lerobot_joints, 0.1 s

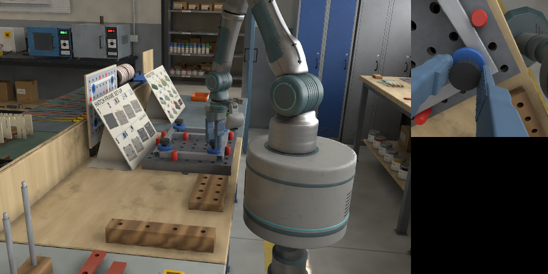R joints 23 26 140 -1 15 -82, 347 -133 103, -1 0 -100, -87 49 1, 38. Torso joints 254. Base. Camera -217 1200 598, 40 -86 -31, -90 -43 2
{"j1.pos": 22.5, "j2.pos": 26.4, "j3.pos": 139.6, "j4.pos": -1.4, "j5.pos": 14.6, "j6.pos": -81.7, "grip.pos": 42, "t1.pos": 253.8, "forward.pos": 0.0, "left.pos": 0.0, "turn_left.pos": 0.0}

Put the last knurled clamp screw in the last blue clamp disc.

{"j1.pos": 21.6, "j2.pos": 26.8, "j3.pos": 139.0, "j4.pos": 2.2, "j5.pos": 14.8, "j6.pos": -52.0, "grip.pos": 31, "t1.pos": 253.8, "forward.pos": 0.0, "left.pos": 0.0, "turn_left.pos": 0.0}
